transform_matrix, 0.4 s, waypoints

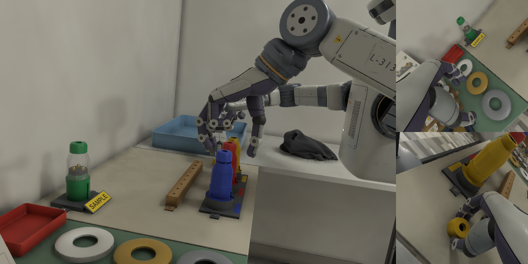R 505 -278 799, 0 0 -100, -26 97 0, 35, tips 15 21 124, 24 71 125, 6 72 125, -10 40 63, -21 39 57. L 416 386 1033, 0 0 -100, -97 26 0, 59, tips 15 -10 124, 24 -84 126, 6 -84 126, -10 -40 66, -21 -39 60. Camera 374 938 1171, 17 -96 -21, -98 -20 9
right matrix: -0.966 -0.257 0.003 0.505 -0.257 0.966 -0.003 -0.278 -0.002 -0.003 -1.000 0.799; gripper: 0.035; thumb: 0.015 0.021 0.124; index: 0.024 0.071 0.125; middle: 0.006 0.072 0.125; ring: -0.010 0.040 0.063; little: -0.021 0.039 0.057
left matrix: -0.261 -0.965 -0.002 0.416 -0.965 0.261 0.000 0.386 0.001 0.002 -1.000 1.033; gripper: 0.059; thumb: 0.015 -0.010 0.124; index: 0.024 -0.084 0.126; middle: 0.006 -0.084 0.126; ring: -0.010 -0.040 0.066; little: -0.021 -0.039 0.060

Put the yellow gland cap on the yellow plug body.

right matrix: -0.959 -0.284 0.006 0.504 -0.284 0.959 -0.002 -0.274 -0.005 -0.003 -1.000 0.870; gripper: 0.020; thumb: 0.017 0.039 0.120; index: 0.023 0.060 0.123; middle: 0.006 0.062 0.122; ring: -0.010 0.040 0.060; little: -0.021 0.040 0.055
